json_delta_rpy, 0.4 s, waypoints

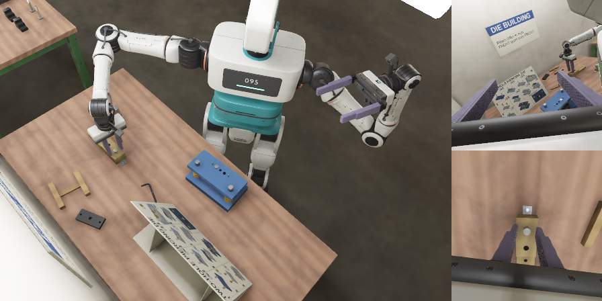R 337 -487 64, 0 1 -100, 76 -65 0, 38. L 282 251 491, 51 -85 -15, -85 -47 -22, 128. Base. Camera 1023 2 1283, -54 -4 -84, -18 98 7

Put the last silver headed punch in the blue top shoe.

{"right": {"position": {"x": 0.0, "y": 0.0, "z": 0.1}, "rotation": {"roll": 0.0, "pitch": -0.1, "yaw": 0.0}, "grip": 0.00}}
